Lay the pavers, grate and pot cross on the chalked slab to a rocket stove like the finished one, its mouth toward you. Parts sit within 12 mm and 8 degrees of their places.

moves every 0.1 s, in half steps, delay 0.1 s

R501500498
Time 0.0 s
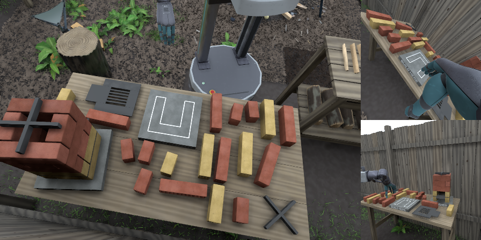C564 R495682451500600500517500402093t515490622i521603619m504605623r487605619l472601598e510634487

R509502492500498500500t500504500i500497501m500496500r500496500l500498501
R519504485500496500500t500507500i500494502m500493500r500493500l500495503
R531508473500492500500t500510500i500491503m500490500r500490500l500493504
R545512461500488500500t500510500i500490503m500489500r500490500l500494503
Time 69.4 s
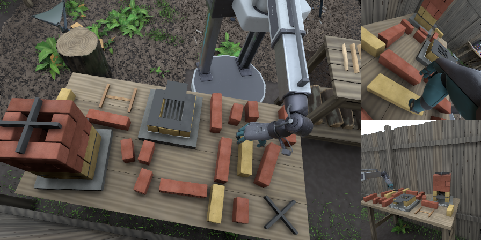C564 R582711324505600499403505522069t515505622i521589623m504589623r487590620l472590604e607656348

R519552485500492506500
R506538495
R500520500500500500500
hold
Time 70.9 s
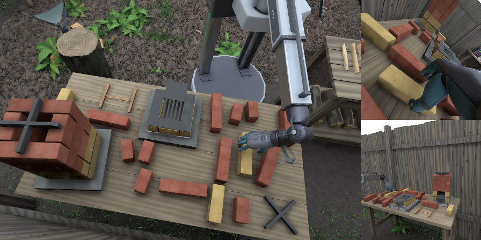C564 R586723322500600500401500517068t515506622i521589623m504589623r487589620l472590604e615669345

R500542500i500494500m500495500r500495500
R500534500i500493500m500495500r500495500l500501500
R500526500t500501500i500494500m500495500r500495500
R500516500t500502500i500494500m500495500r500495500l500501500
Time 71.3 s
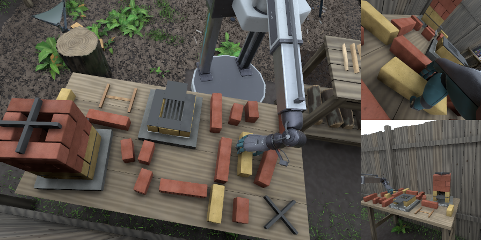C564 R586733322500600500401500517055t515511622i521581623m504582623r488583620l472586605e615677345

R501508498t500503500i500495500m500495500r500495500l500497501
Rt500504500i501500500m500495500r500495500l500496501
Rt500504500i500501500m500495500r500495500l500496501
Rt500505499i500497500m500498499r500499500l500495501
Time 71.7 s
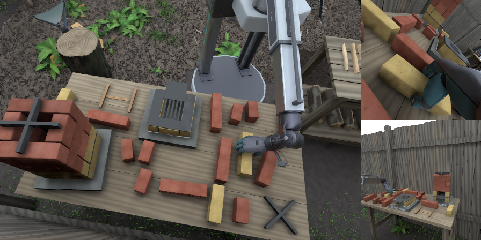C564 R586735322500600500402500517048t515514622i521577623m504577623r487577620l473584606e615679345

Rt501518496i499489499m500495498r500497499l500493502
Rt502530491i499483497m500491497r500495499l500491502
Rt503533489i499481496m500489497r500494499
R500500500t503534489i500480496m500487497l500498500
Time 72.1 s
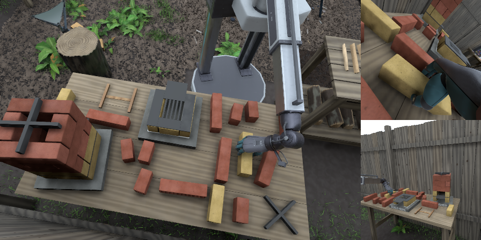C564 R586735322500600500401500517045t515517622i521576623m504576623r487577619l472577607e615680345

Rl500498500
hold
Rl500499500
R500498500l500494501
R500488500
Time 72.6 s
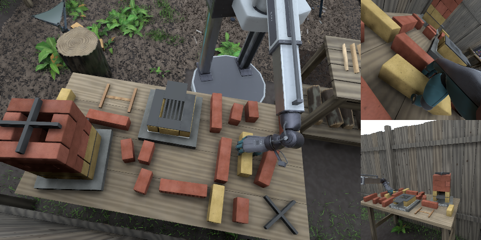C564 R586735322500600500401500517044t515517622i521575623m504576623r487576619l472577607e614679345

R500472500
R498448499t502535488i499481497m501489497r501495499l501500500
R494426500500498500500
R484402506500492500500
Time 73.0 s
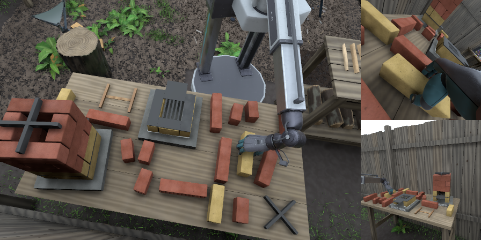C564 R586731321500600500401500517044t517516622i521575623m504575623r487574619l472573608e614675345

R469392512500486500500
R456402516500478500500t499535488m500490498l500498500
R442418521500470500500
R435436523500466500500
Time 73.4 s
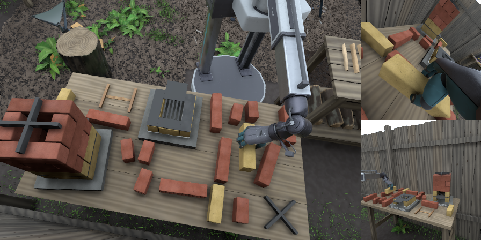C564 R579711324500600500400500506044t517516622i521575623m504575623r488574619l473575608e609658351

R431450524500466500500m501490497l500496500
R431464524500464500500
R432474526500464500500
R432480526498466501500
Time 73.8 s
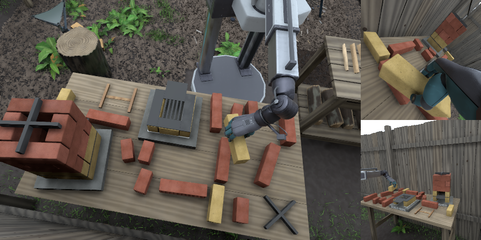C564 R564701329501600501402501480044t516516622i520575623m504575623r488575619l473573607e595649363

R433484524498466501500
R433490524500464500500l500498500
R431492524500464500500
R431494524500466500500
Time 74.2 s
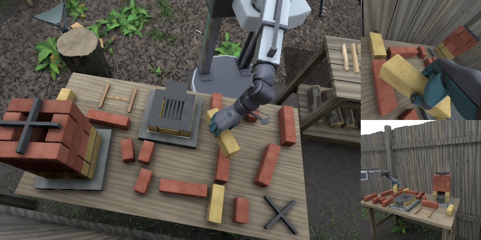C564 R549699334500600500411500454044t516516622i520575623m504575623r488574619l473573607e580648374

R433496524500466500500
R433496524500464500500t499535487l500498500
R433496524500464500500
R433496522500466500500
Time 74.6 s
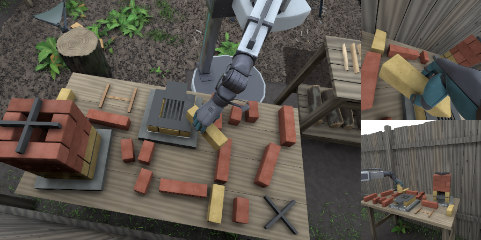C564 R533700340500600500427501432044t516516622i520575623m504575623r488574619l473574607e562649384

R433494522499466502500
R433494524499464502500
R433496524500464500500
R433496524500464500500t498535488r500497500l501498500
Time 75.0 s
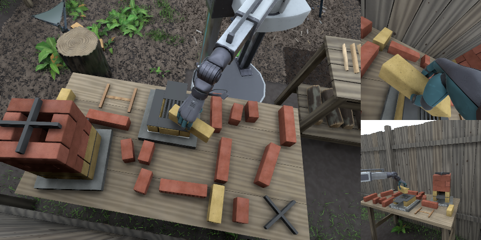C564 R518701345500600500448500415044t516516622i520575623m504575623r488575619l473574607e544650391

R435494523500466500500
R442494521500470500500
R449494519500472500500
R463494514500478500500
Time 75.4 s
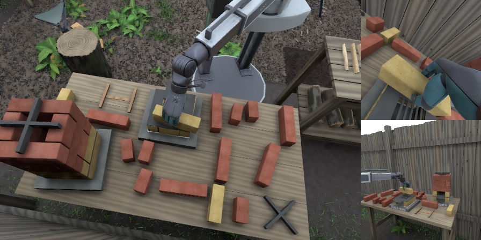C564 R503702350500600500472500404044t515516622i520575623m504575623r488575619l473575607e525650396

R476492510499486502500
R488492505
hold
Rt500535488r500495499l500496501
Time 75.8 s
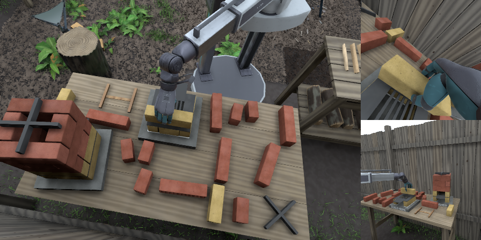C564 R497702352500600499483499401044t514516622i520575623m504575623r488575619l473575607e516651398

R504490499502500501500
hold
R502492499l501498500
R501500496
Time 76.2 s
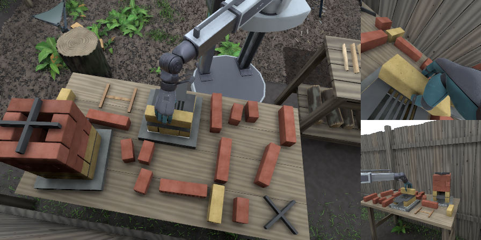C564 R497702352500600500483500401044t515516622i520575623m504575623r487575619l472575608e516651398

R504508495501500498500
R504510493
R504508495
R503504497
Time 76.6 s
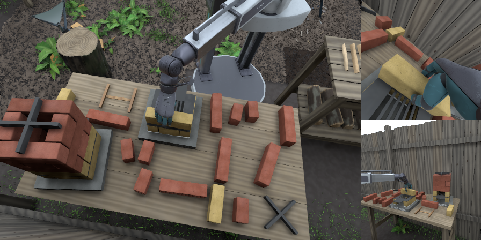C564 R497706351501600500483500401044t515516622i520575623m504575623r487575619l473575608e516653397

R503500497
R502494499502500501500
hold
hold
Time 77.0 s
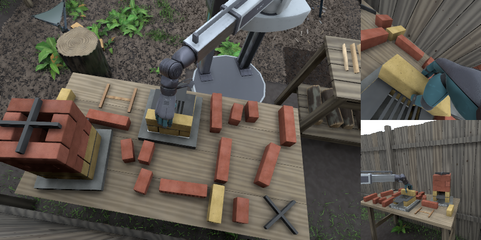C564 R497708351501600501483501401044t515516622i520575623m504575623r487575619l473575608e516655396

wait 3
R504488501
hold
R504490499
hold
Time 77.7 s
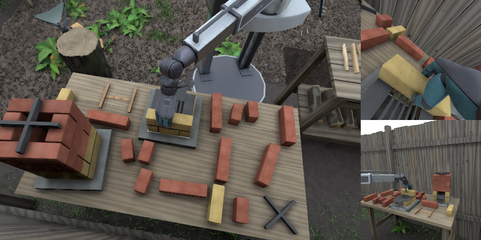C564 R498707351501600501483501401044t515516622i520575623m504575623r487575619l473575608e516655396

hold
Rt496510498i500505500m500508500r500507500l500507499
Rt494493500i500514499m500514501r500514500l502509498
Ri499514499m501514501r501514500l503509498
Rt498491500i499514498m500514500r501514499l502509497
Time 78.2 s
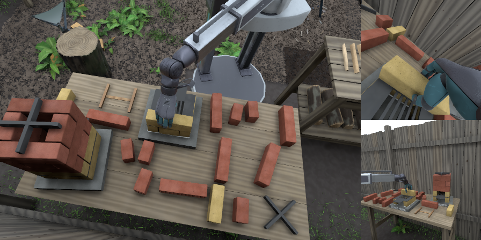C564 R498706351501600501483501401050t511516622i520581623m504582623r487582619l473580607e516654396

R501510498t498491499i500505500m500510499r500509500l499508498
Rt498491499i501501500m499505499l497508498
Rt498494499i501499500l497506498
R502498501i501503500m500499500
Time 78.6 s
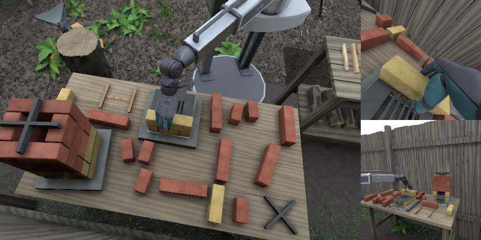C564 R498707351501600501483501401075t508504622i520592622m504596623r488596619l474591603e516655396

Ri500501500
hold
Ri500501500
hold
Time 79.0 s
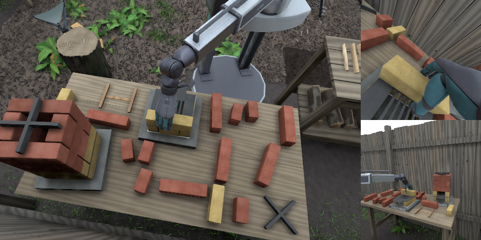C564 R498707351501600501483501401078t507502621i521594622m504595623r487596619l472594602e516655396

hold
hold
R501500498
R501502496
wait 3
R502486499t508502501i500497501m500497500r500497500l500497501
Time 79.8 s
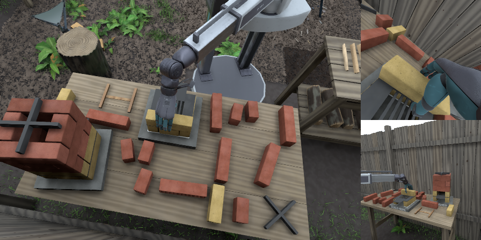C564 R498707351501600501483501401078t507502621i521595622m504595623r487596619l472594602e516655396

R502468499t508503501i500495501m500496500r500495500l500496502
R504450499t507503501m500496500r500495500l500497501
R512438495500504500500t502503501m500499500
R535442485500516500500t501514500i500493501m500497500
